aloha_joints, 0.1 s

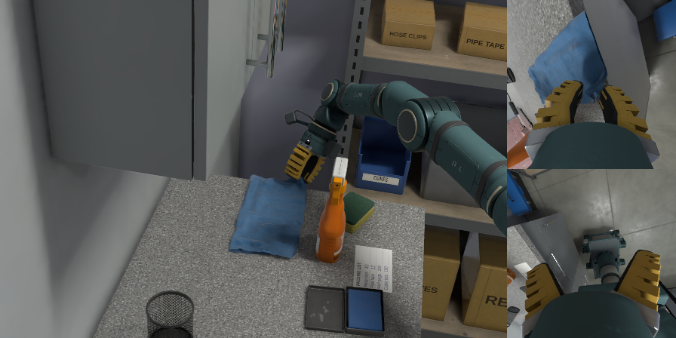R joints -43 37 -9 104 -14 52 44, 459 75 248, 0 0 -100, 0 -100 0, 87. L joints 35 72 -22 33 -28 78 32, 481 670 29, -52 28 -81, 72 -38 -59, 27. Torso joints 186. Camera -905 384 1058, 78 22 -59, 31 -95 5
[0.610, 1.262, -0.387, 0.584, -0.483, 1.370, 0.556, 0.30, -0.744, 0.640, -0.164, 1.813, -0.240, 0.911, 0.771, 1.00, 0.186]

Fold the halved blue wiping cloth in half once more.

[0.626, 1.287, -0.385, 0.525, -0.480, 1.393, 0.538, 0.28, -0.744, 0.639, -0.164, 1.814, -0.240, 0.911, 0.771, 1.00, 0.186]
